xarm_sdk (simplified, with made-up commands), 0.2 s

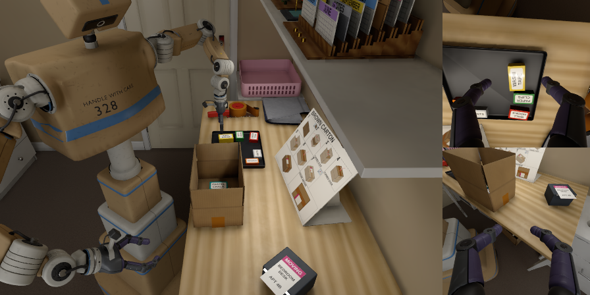R 415 -247 168, 30 81 -51, 94 -35 0, 50, tips 0 -33 146, 0 33 146. L 154 493 102, 0 0 -100, -63 78 0, 90, tips 0 54 146, 0 -53 147. Base. Camera 854 -513 872, -46 66 -60, 83 56 -2
right.set_servo_cartesian([415.1, -247.0, 168.4, -179.8, -59.7, 69.5])
right.set_gripper_position(336)
right.move_thumb(0.0, -33.4, 145.9)
right.move_index(0.0, 33.0, 146.4)
left.set_servo_cartesian([153.9, 493.4, 102.4, 179.9, -0.2, -141.1])
left.set_gripper_position(606)
left.move_thumb(0.0, 53.6, 146.3)
left.move_index(0.0, -53.0, 146.8)
base.move(0.0, 0.0, 0.0)

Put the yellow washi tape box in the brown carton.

right.set_servo_cartesian([415.2, -247.0, 168.5, -179.8, -59.7, 69.5])
right.set_gripper_position(333)
right.move_thumb(0.0, -34.1, 145.7)
right.move_index(0.0, 32.6, 146.6)
left.set_servo_cartesian([154.1, 493.0, 101.7, 179.9, -0.1, -141.1])
left.set_gripper_position(505)
left.move_thumb(0.0, 42.6, 146.3)
left.move_index(0.0, -45.0, 146.8)
